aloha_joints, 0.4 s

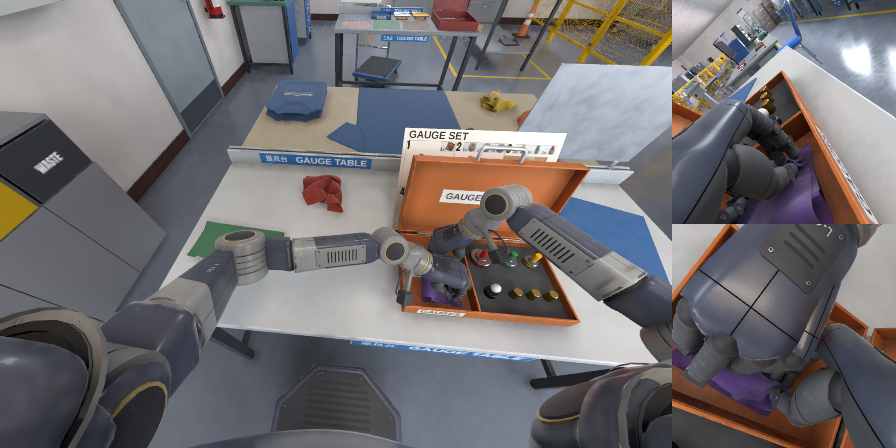R joints 60 71 -93 89 84 -78 -57, 445 -272 31, -3 -37 -93, 9 93 -37, 3, tips 17 40 122, 23 58 125, 6 58 124, -10 41 60, -22 40 55. L joints -4 55 -83 71 88 -32 -41, 358 -263 31, -3 -37 -93, 9 92 -37, 1, tips 15 -39 124, 24 -55 126, 6 -56 124, -10 -40 60, -22 -40 54. Torso joints 552. Base. Head 5 52. Camera 108 5 606, 61 6 -79, 9 -100 0
[-0.073, 0.958, -1.449, 1.245, 1.544, -0.561, -0.711, 0.01, 0.015, -0.039, 0.124, 0.024, -0.055, 0.126, 0.006, -0.056, 0.124, -0.010, -0.040, 0.060, -0.022, -0.040, 0.054, 1.053, 1.240, -1.623, 1.557, 1.462, -1.362, -0.987, 0.04, 0.017, 0.040, 0.122, 0.023, 0.058, 0.125, 0.006, 0.058, 0.124, -0.010, 0.041, 0.060, -0.022, 0.040, 0.055, 0.552, 0.000, 0.000, 0.000, 0.088, 0.908]

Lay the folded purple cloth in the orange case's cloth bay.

[-0.073, 0.958, -1.448, 1.244, 1.545, -0.561, -0.712, 0.22, 0.015, -0.029, 0.124, 0.024, -0.065, 0.125, 0.006, -0.065, 0.125, -0.010, -0.040, 0.065, -0.021, -0.039, 0.059, 1.053, 1.240, -1.623, 1.556, 1.461, -1.362, -0.987, 0.22, 0.015, 0.029, 0.124, 0.023, 0.065, 0.125, 0.007, 0.065, 0.125, -0.010, 0.040, 0.066, -0.021, 0.039, 0.059, 0.552, 0.000, 0.000, 0.000, 0.088, 0.908]
